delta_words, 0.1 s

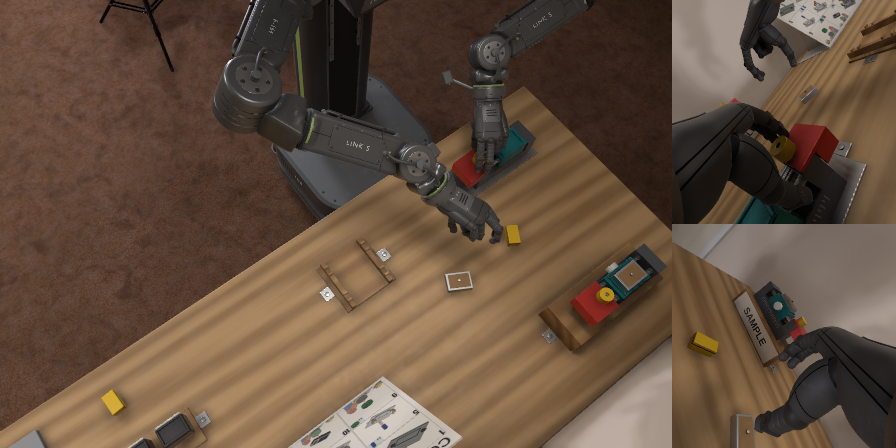R 257 1029 417, 22 93 -29, 89 -32 -34, 62, tips 12 2 105, 20 76 105, 5 76 105, -9 34 55, -18 32 50. L 293 1074 604, 3 96 -28, -6 28 96, 56, tips 13 -5 105, 20 -74 105, 5 -73 106, -8 -34 54, -18 -33 50. Base. Camera 1955, 0 92 39, 100 0 0

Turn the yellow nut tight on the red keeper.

R right 0 open 1i500500500m500500500r500500500l500500500 L left 1 down 2 away 8 tipnear 3 ccw 2 open 1t500500500m500500500r500500500l500500500 B500500500
